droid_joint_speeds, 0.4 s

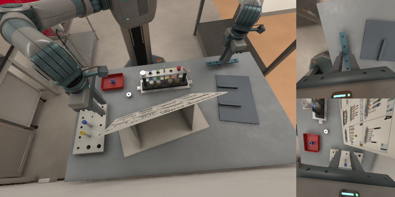R joints 115 35 -107 69 -70 95 -44, 714 -312 189, -1 1 -100, 97 -25 -1, 34. L joints 96 55 -94 103 94 -90 -57, 595 349 37, 0 0 -100, 97 -25 0, 23. Torso joints 574. Camera 992 -161 659, -47 6 -88, 32 94 -10

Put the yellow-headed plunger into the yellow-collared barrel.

[-0.10, 0.07, -0.07, -0.53, -0.07, 0.02, -0.59, 0.73, 0.00, 0.00, 0.00, 0.00, 0.00, 0.00, 0.00, 0.90, -0.002]
